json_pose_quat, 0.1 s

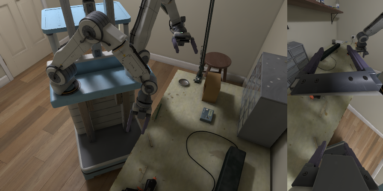R 584 72 124, 13 -29 -95, -35 -91 23, 60. L 405 393 380, 96 -28 -7, -28 -96 7, 80. Camera 1105 -93 875, -67 26 -69, 35 94 2
{"right": {"position": [0.584, 0.072, 0.124], "rotation": [0.135, 0.972, -0.170, 0.092], "gripper": 0.060}, "left": {"position": [0.405, 0.393, 0.380], "rotation": [0.120, 0.727, -0.080, 0.671], "gripper": 0.080}}

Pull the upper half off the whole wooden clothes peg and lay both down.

{"right": {"position": [0.573, 0.108, 0.103], "rotation": [0.113, 0.967, -0.118, 0.194]}, "left": {"position": [0.404, 0.393, 0.380]}}
